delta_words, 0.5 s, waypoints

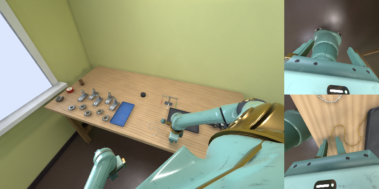R 197 709 330, 0 100 0, 38 0 93, 26. L -145 691 137, 0 100 0, 81 0 58, 110. Head -36 43. Camera 736, 0 68 73, 100 0 0

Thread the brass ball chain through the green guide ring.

R right 1 down 18 tipaway 0 L right 0
